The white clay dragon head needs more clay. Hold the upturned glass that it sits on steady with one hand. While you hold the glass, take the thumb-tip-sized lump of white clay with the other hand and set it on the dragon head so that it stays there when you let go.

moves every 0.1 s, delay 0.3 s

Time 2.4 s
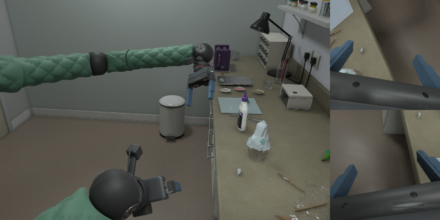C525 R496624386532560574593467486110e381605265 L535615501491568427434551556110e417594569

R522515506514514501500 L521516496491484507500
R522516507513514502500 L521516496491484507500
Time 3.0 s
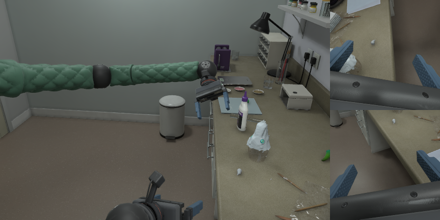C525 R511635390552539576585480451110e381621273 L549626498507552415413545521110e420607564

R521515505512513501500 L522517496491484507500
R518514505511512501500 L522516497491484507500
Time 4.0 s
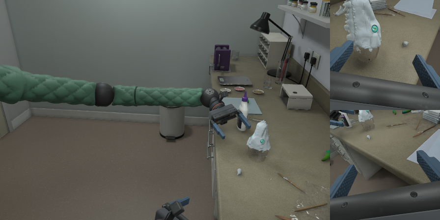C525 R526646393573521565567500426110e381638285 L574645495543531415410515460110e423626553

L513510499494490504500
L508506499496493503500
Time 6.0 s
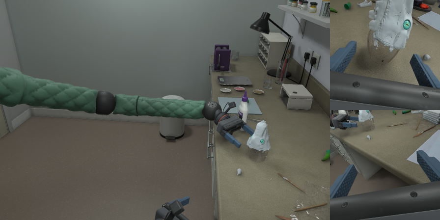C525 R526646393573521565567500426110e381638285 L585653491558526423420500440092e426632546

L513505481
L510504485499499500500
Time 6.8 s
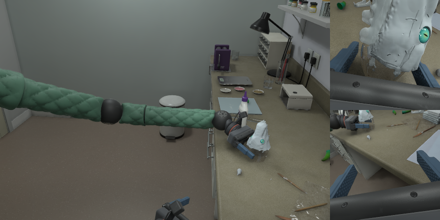C525 R526646393573521565567500426110e381638286 L593658480559525423420499439092e434636533

L498497500
R498498500
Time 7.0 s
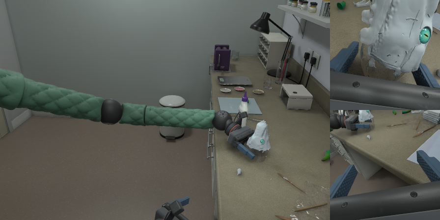C525 R526646393573521565567500426110e381638286 L593658480559525423421499439092e434636533

hold
hold
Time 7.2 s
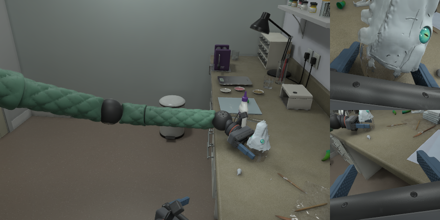C525 R526646393573521565567500426110e381638286 L593658480558526423420500439075e434636534

hold
L498497500500500499490
L498496500
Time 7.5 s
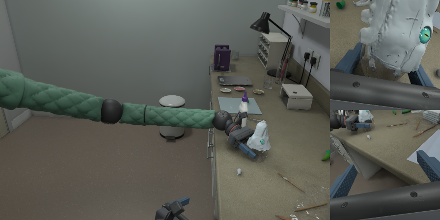C525 R526646393573521565567500426110e381638285 L593658480558526423420500439075e434636534

L498494501
L499492501
L498491501
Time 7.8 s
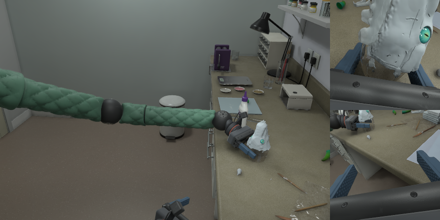C525 R526646393573521565567500426110e381638285 L593658480559526423420500439075e434636534

L498491500
L498492501
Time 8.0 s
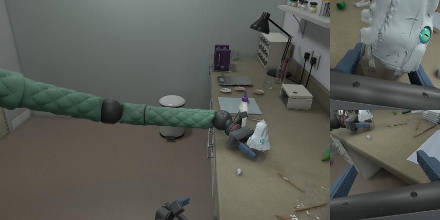C525 R526646393573521565567500426110e381638285 L593657480559526423420500439075e434636534

hold
hold
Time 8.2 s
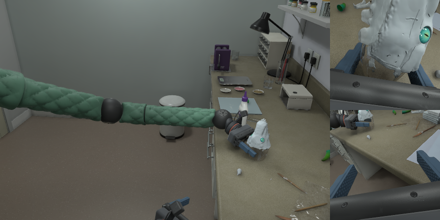C525 R526646393573521565567500426110e381638285 L593656480559526423420500439075e434635535

hold
L497494497
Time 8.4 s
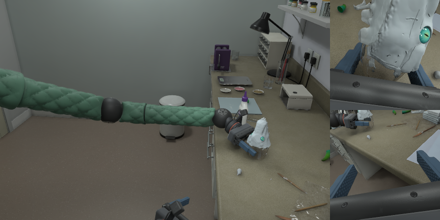C525 R526646393573521565567500426110e381638285 L593655480559526423420500439075e434635535

L494491493
R497497501 L491486485e502498498
L487483478499501500500e501497500
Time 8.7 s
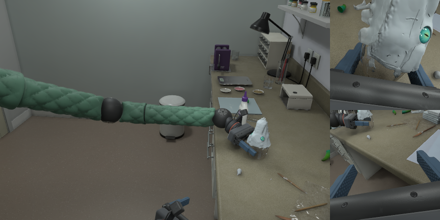C525 R526647393573521565567500426110e381638285 L593655480559526423420500439075e434635535

L481484467499503500500
L476489458500505500500
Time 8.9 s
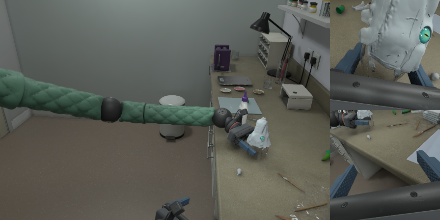C525 R526646393573521565567500426110e381638285 L592653477559526423420500439075e433634536

L474493450500506500500
L473495449500507500500
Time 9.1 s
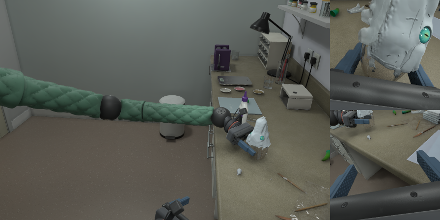C525 R526646393573521565567500426110e381638285 L589650471557525422420500441075e432633539

L472497448500507500500
L471497448500507499500e504509489
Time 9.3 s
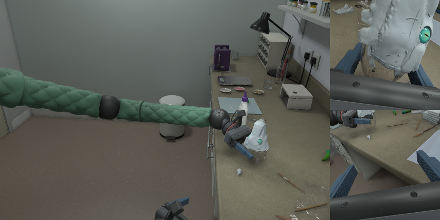C525 R526646393573521565567500426110e381638285 L583649461554526420417500444075e431634539

L471497448500507499500e505508488
L473497450500507500500e507509485
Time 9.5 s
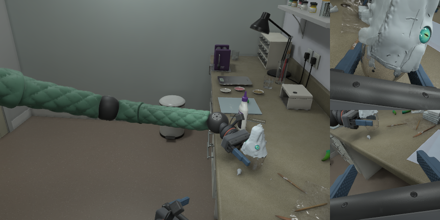C525 R526646393573521565567500426110e381638286 L578649450550526417415500448075e430635539

L475497454499507500500e507510483
L478498460499506500500e507510484
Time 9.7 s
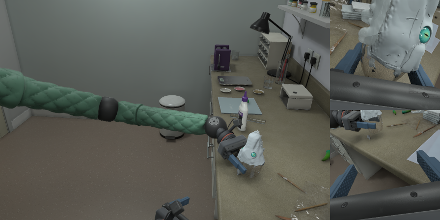C525 R526646393573521565567500426110e381638286 L572649440546526415412500452075e430636539

L484501472500504500500e505510485
L488506480
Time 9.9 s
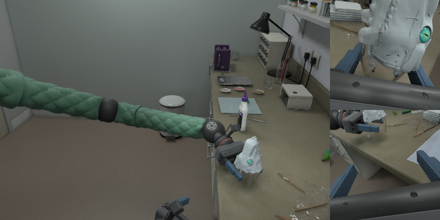C525 R526646393573521565567500426110e381638286 L567649430542526413410500457075e431637537

L492510488500501500500
L495514493
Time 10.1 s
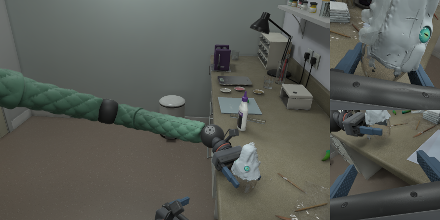C525 R526646393573521565567500426110e381638286 L564650423539526412409500459075e432638535

R498498501 L497513497
L498510498
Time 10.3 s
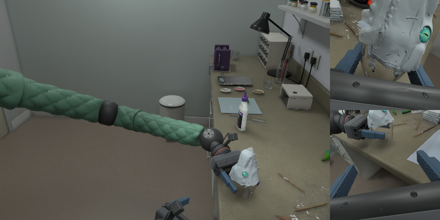C525 R526646393573521565567500426110e381638286 L562652420539526411408500460075e431639534

L498505498
L498502499
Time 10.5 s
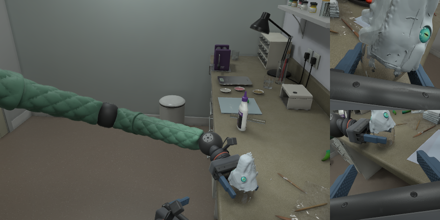C525 R526646393573521565567500426110e381638286 L562656420538526411408500460075e431641533

L498500500
hold
